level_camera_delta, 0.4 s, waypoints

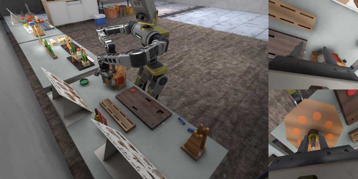R -187 649 1082, 1 100 0, 31 0 -95, 32. L -212 649 872, 0 100 0, -71 -1 70, 66. Base. Camera 800, -1 63 78, 100 1 0

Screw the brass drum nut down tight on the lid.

R500500500502603500512 L500500500 B500500500
